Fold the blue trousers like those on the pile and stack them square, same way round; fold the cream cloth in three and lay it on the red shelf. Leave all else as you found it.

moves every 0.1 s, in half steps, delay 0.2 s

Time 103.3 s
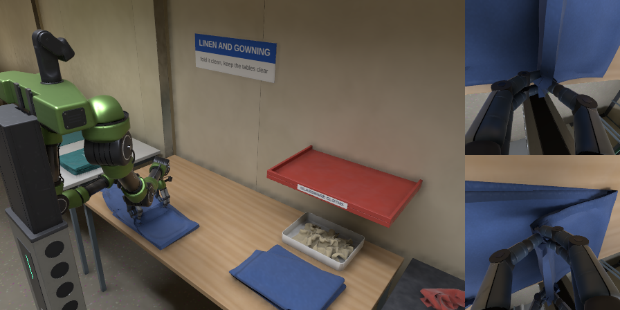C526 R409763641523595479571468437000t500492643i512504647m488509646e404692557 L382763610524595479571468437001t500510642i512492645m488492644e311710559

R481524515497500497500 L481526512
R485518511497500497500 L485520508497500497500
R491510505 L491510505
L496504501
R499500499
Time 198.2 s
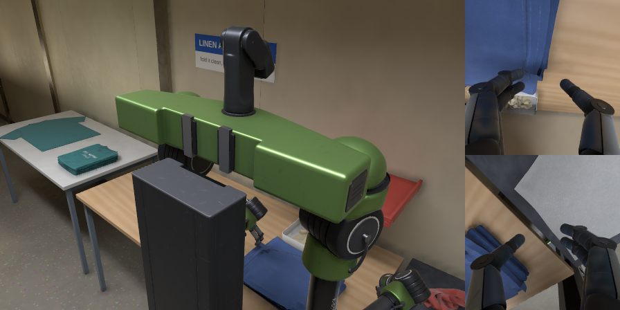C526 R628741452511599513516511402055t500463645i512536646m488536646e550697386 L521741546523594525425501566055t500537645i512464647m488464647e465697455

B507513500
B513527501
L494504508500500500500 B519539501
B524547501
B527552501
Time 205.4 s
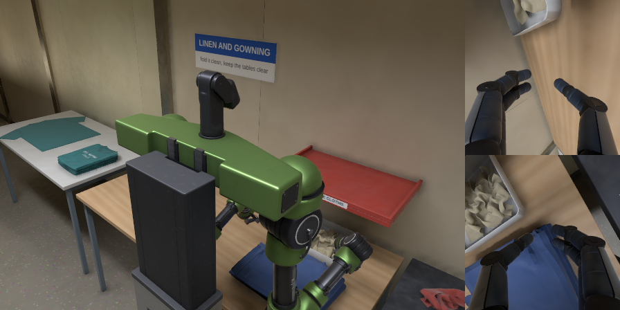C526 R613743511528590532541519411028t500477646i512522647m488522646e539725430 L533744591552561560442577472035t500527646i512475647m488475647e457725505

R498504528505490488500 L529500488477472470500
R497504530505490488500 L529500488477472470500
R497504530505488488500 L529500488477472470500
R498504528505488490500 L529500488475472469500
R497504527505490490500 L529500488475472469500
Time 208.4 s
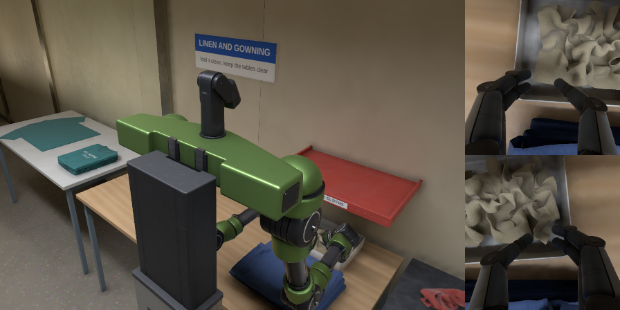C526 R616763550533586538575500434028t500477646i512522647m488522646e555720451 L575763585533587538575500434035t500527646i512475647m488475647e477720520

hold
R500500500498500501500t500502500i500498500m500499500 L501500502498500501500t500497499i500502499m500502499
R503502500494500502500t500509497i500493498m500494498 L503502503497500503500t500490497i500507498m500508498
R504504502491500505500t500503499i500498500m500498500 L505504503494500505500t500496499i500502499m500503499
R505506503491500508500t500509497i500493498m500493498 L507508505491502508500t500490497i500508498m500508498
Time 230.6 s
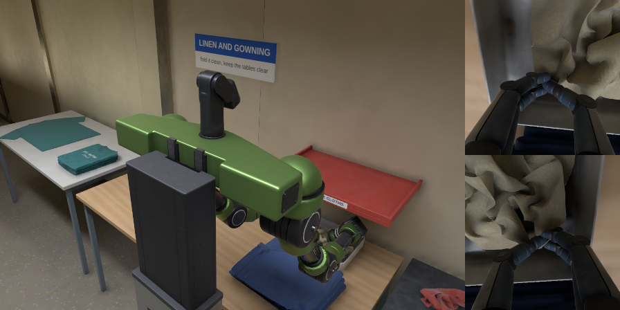C526 R617775553509599510575500434000t500497640i512501643m488507644e570708469 L580775586504599511575505434000t500509642i512503644m488502643e498705537

R495472494517500486500 L498472491517500480500
R495470494519500486500 L496470493518500479500i500515491m500515492
R493470492519498486500m500483492 L493470492520500480500
R494472490520500483500i500488494 L492470491520500480500t500481490
R492472488520500483500 L489470491520500480500m500515491
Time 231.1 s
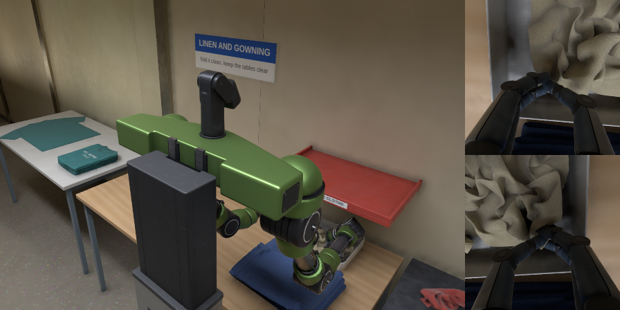C526 R617770553518596521575500434000t500498640i512502643m488507644e564714461 L580771585517596522576502435000t500509642i512504644m488503644e489713529

R491472484520500483500 L485472486518500481500
R490470482520500483500 L483472486518500481500
R490472482518500484500m500483492 L481474485518500484500
R488476484517500486500t500516491 L484476488517500486500
R491480487514500488500 L487480488514500488500i500515491
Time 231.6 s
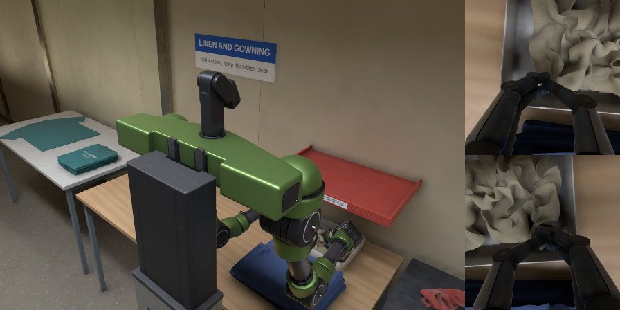C526 R616764550529589534576500434000t500498640i512502643m488507644e556720452 L578765583529589534576500435000t500508642i512504643m488503644e480719521

R492484488511500491500m500483491 L489484491508500491500m500515491
Ri500487493m500482491
Li500512492m500513492
L497498500502500499500
Rt500516490
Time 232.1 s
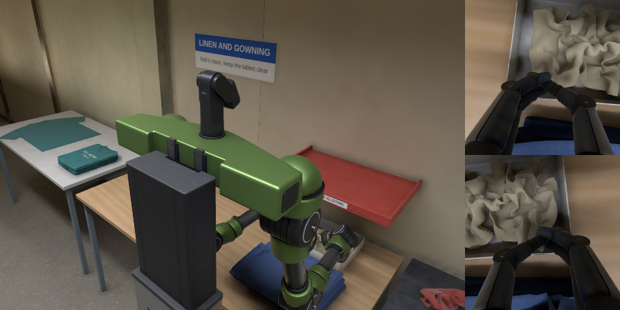C526 R614761548535584541576500434000t500498641i512502643m488507645e553722447 L576761582535584541576500435000t500507641i512504643m488504643e475721517

Lt500486493i500510494m500510494
R499498498 Lt500492496i500505497m500505497
Lt500498499i500500499m500500499
Lt500504501i500496501m500496501
Lt500507503i500495502m500495502
Lt500506502
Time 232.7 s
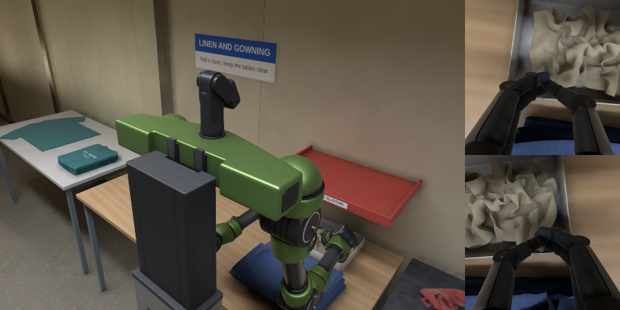C526 R614761548535584541576500434000t500498641i512502643m488506645e553722447 L576761582536584541576500435000t500508642i512501644m488501644e475721517

Lt500506502i500495502m500495502
Lt500500501
L499498498t500499501i500498501
hold
Lt500498500
Lt500497501i500501500m500501500
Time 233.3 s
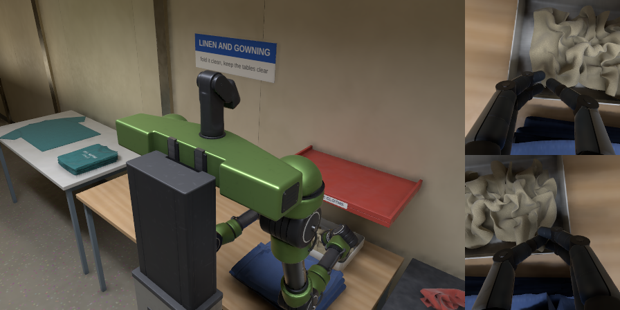C526 R614761548535584541576500434000t500498641i512502643m488506645e553722447 L576761582536584541576500435001t500513645i512495647m488495647e475721517

Lt500497501
Lt500496500
Lt500495500
Lt500498499i500502499m500502499
Lt500488494i500510495m500510495
Lt500479488i500517491m500517491
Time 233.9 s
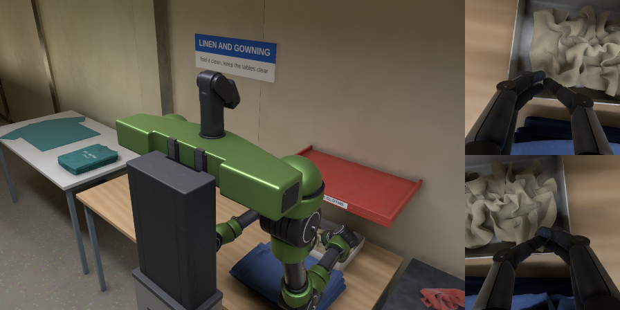C526 R614761548535584541576500434000t500498641i512502643m488506645e553722447 L576761582536584541576500435000t500508645i512496647m488496647e475721517

Lt500476485i500519489m500519489
Lt500484491i500513493m500513493
Lt500492495i500507496m500507496
Lt500496497i500504498m500504498
Lt500504500i500494501m500494501
Lt500520502i500478502m500478502
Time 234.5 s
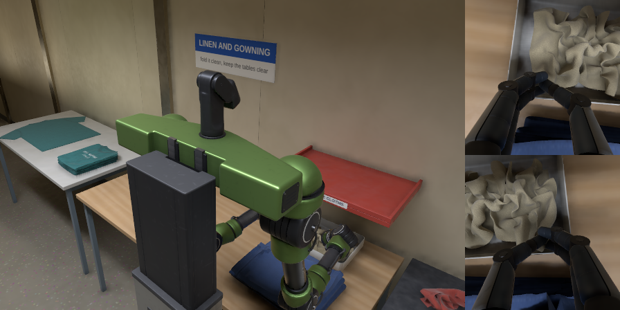C526 R614761548535584541576500434000t500498641i512502643m488506645e553722447 L576761582536584541576500435000t500504643i512499645m488499645e475721517

Lt500527503i500472502m500472502
Lt500525502i500475501m500475501
Lt500514500i500484500m500484500
Lt500505500i500493500m500493500
hold
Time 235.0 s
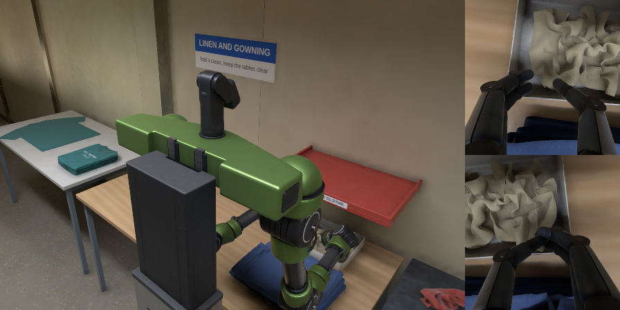C526 R614761548535584541576500434000t500498641i512502643m488506645e553722447 L576761582536584541576500435041t500531645i512472647m488472647e475721517

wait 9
Li500501500m500501500
L503502500497500503500t500496499i500504499m500504499
L506504500494500505500t500499500i500501500m500501500
L508506501492500507500t500495499i500504499m500504499
L508508501492500507500t500500501i500499500m500499500
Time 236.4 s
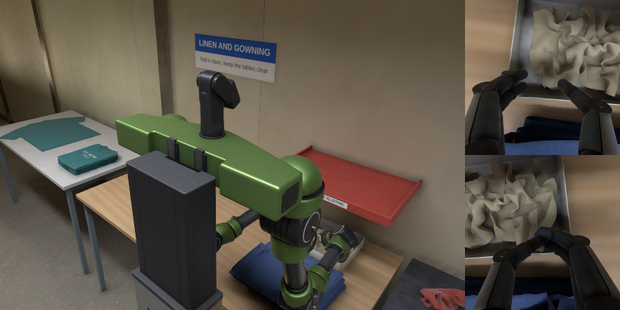C526 R614761548535584541576500434000t500498641i512502643m488506645e553722447 L576762582534585540576500435044t500531645i512470646m488470646e476721518

L508510501492500509500
L508510501492500509500
L508508501491500508500
L507510502491500508500
L507508502491500508500
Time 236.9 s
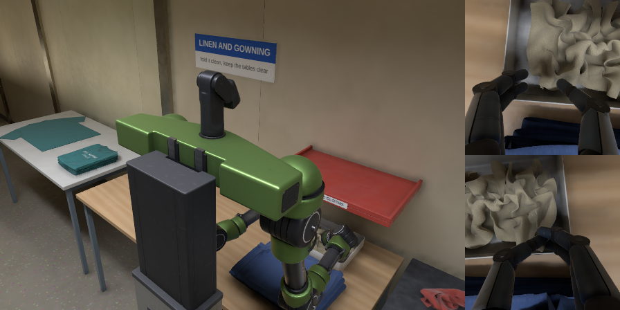C526 R614761548535584541576500434000t500498641i512502643m488506645e553722447 L578764582529589535576501435045t500531646i512470646m488470646e480719521

L507510502491500511500
L506510500491500511500
L506512500489500509500
L504510499489500509500
L503512500488500511500
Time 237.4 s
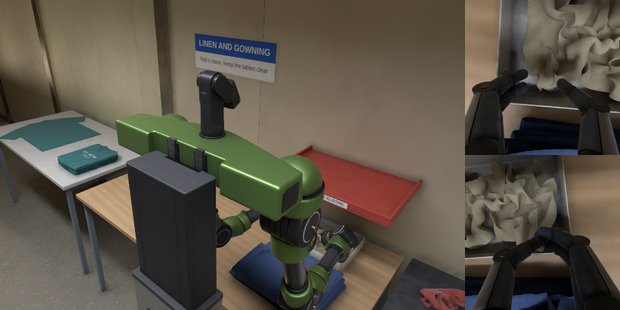C526 R614761548535584541576500434000t500498641i512502643m488506645e553722447 L580767583523593529576501435045t500532646i512470646m488470646e485716525

L502512499489500512500
L502512499491500511500
L502512499491500511500
L502512499489500509500
L499512498488500511500
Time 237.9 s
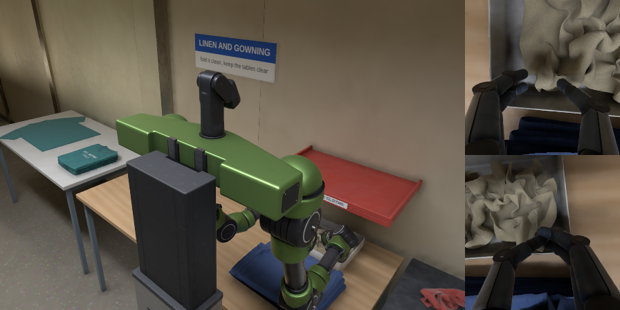C526 R614761548535584541576500434000t500498641i512502643m488506645e553722447 L580770582516596522576502435045t500532646i512470646m488470646e490713529

L500512500488500511500
L500514500489500512500
L500512500491500511500
L499512498492500509500
L499508498492500507500
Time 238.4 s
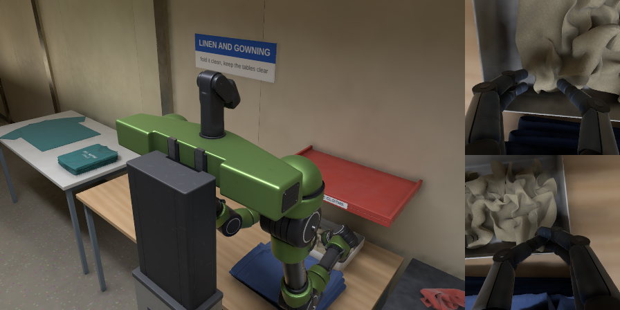C526 R614761548535584541576500434000t500498641i512502643m488506645e552722447 L581773582508599514575503434045t500532646i512470646m488470646e495709533

hold
L500500500497500503500
L499500498
hold
hold
